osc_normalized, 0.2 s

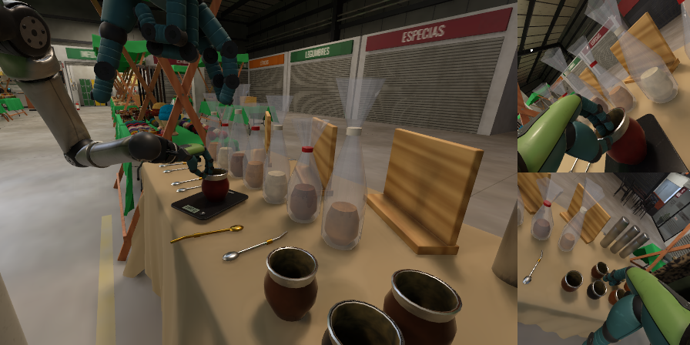R 523 -70 371, 0 0 -100, 94 35 0, 96, tips 15 -12 123, 24 105 124, 6 106 125, -10 40 67, -21 39 59. L 406 402 125, 22 45 -86, -38 -78 -51, 5, tips 14 -35 123, 26 -55 124, 7 -56 125, -10 -43 56, -22 -42 51. Camera 642 -323 371, -9 95 -31, 100 10 1

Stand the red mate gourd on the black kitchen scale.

[0.000, 0.000, 0.000, 0.000, 0.000, 0.000, -1.00, 0.000, 0.000, 0.000, 0.000, 0.000, 0.000, 0.000, 0.000, 0.000, 0.000, 0.000, 0.000, 0.000, 0.000, 0.000, 0.020, -0.046, 0.171, -0.001, 0.030, -0.100, 0.43, 0.006, 0.050, 0.006, -0.003, -0.042, 0.005, -0.002, -0.040, 0.002, 0.001, 0.006, 0.025, 0.002, 0.007, 0.020]
